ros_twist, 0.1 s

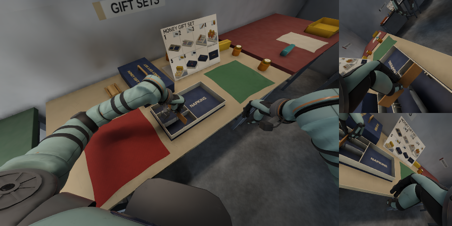R 447 -201 141, 0 0 -100, 97 26 0, 13, tips 12 26 104, 18 52 106, 3 52 105. L 469 66 88, 1 0 -100, -73 69 0, 0, tips 13 -32 104, 17 -42 105, 5 -41 105. Base. Camera 164 18 509, 56 16 -82, 22 -97 -4

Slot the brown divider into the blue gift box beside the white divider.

right_twist: {linear: {x: 0.000, y: 0.000, z: 0.000}, angular: {x: 0.00, y: 0.00, z: 0.00}}
right_gripper: {position: 0.013}
right_thumb: {thumb_x: 0.000, thumb_y: 0.000, thumb_z: 0.000}
right_index: {index_x: 0.000, index_y: 0.000, index_z: 0.000}
right_middle: {middle_x: 0.000, middle_y: 0.000, middle_z: 0.000}
left_twist: {linear: {x: 0.001, y: 0.004, z: -0.009}, angular: {x: -0.30, y: -0.25, z: -0.18}}
left_gripper: {position: 0.000}
left_thumb: {thumb_x: 0.000, thumb_y: 0.000, thumb_z: 0.000}
left_index: {index_x: 0.000, index_y: 0.000, index_z: 0.000}
left_middle: {middle_x: 0.000, middle_y: 0.000, middle_z: 0.000}
cmd_vel: {linear: {x: 0.000, y: 0.000}, angular: {z: 0.00}}
